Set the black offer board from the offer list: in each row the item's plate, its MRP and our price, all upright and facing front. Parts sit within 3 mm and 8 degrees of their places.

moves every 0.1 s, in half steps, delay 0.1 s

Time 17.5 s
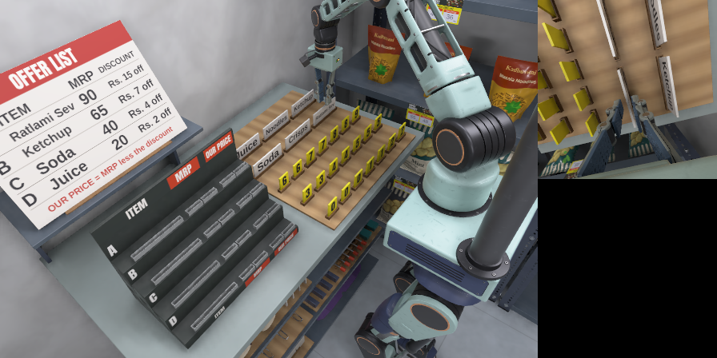C545 R532688535500600499424501565020e558573465

R500542500
R500534500502500499480
R500518500
hold
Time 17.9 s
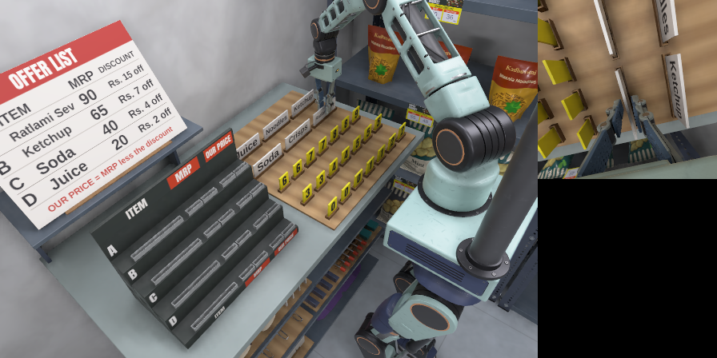C545 R532696535501600500424501565017e557576467

hold
R500500500
hold
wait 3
R500460500
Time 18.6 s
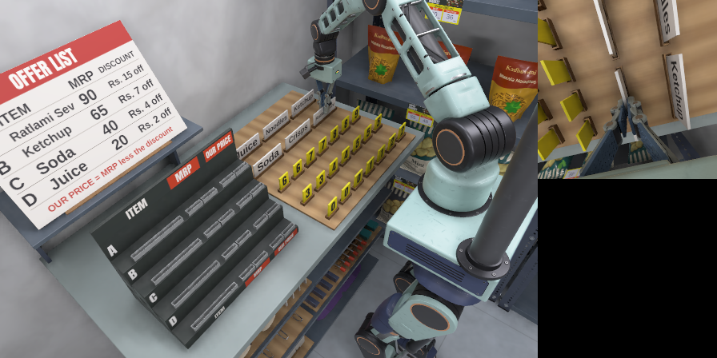C545 R532696535501600500424501565004e557576467

R503418496e504458471
R504400476
R501406451
R489418430
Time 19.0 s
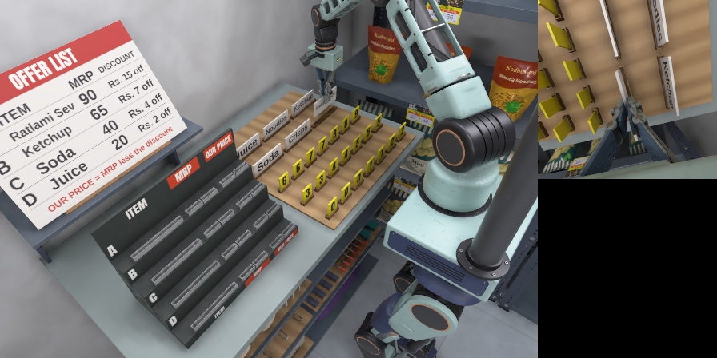C545 R532682533501600501424500565004e558568461

R473434418
R457448412
R450456411
R447462410
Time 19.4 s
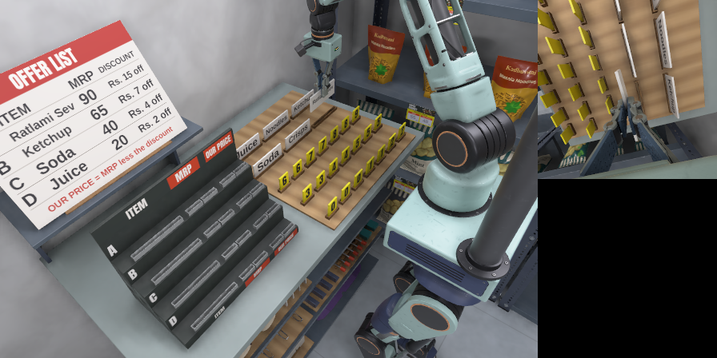C545 R525665514501600501424500565004e559551443

R444464409
R443468412
R442468410
R442470410
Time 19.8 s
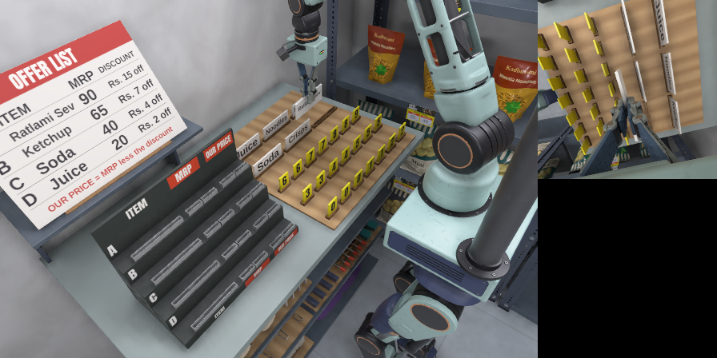C545 R514658496501600501424500565004e559546433

R442470408
R442470408
R442470410
R442470410
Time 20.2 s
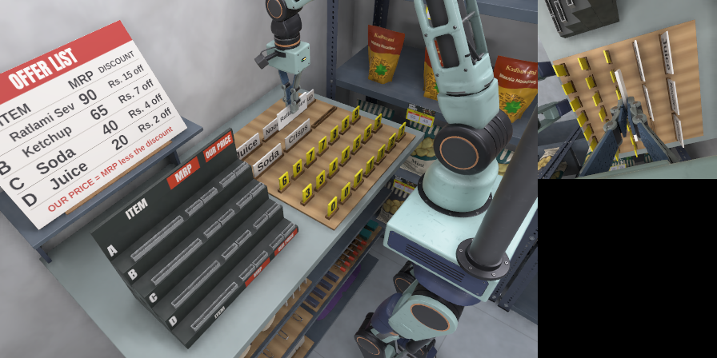C545 R500651474501600501424500565004e558541421

R441470413
R441472411
R441476411498500501500
R441482411
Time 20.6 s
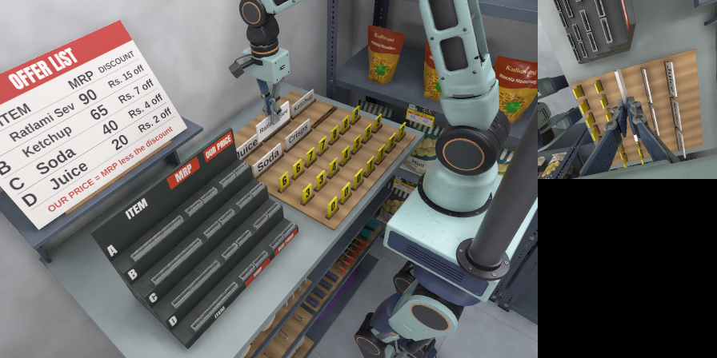C545 R488645457501600501424500565004e557540416

R437486408
R436490411
R433494410498500501500
R433498412e456516481
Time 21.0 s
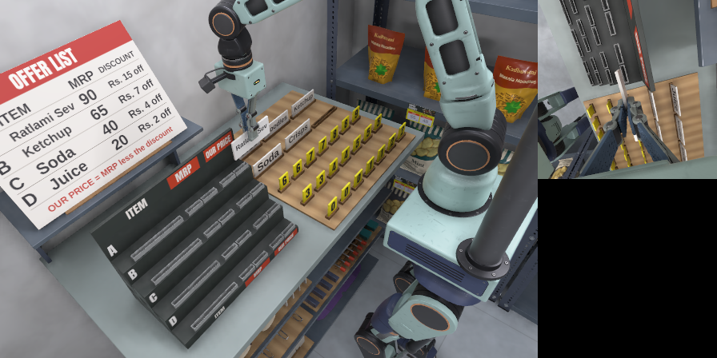C545 R472641434501600500424501565004e550542411

R430500416
R429500414
R429500414
R429502414
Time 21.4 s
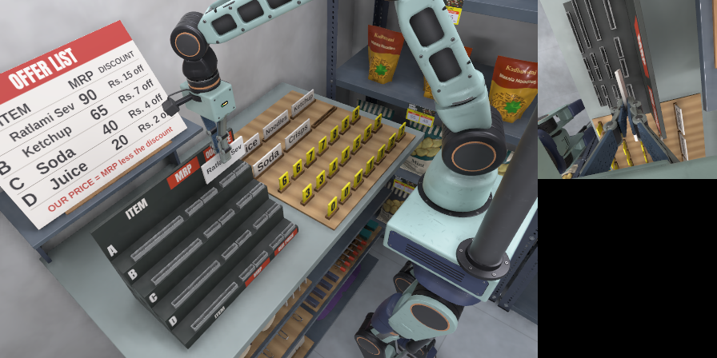C545 R457641415501600500424501565004e538548407

R427502415
R428504417
R430504416
R430506416
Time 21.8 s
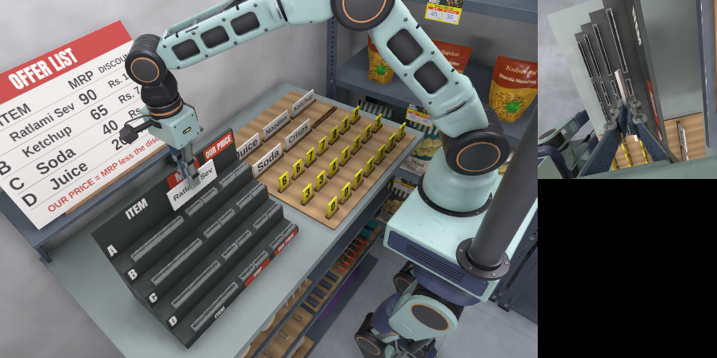C545 R441642397501600500424501565004e524558400

R431508419
R443514434
R457516451
R477510475
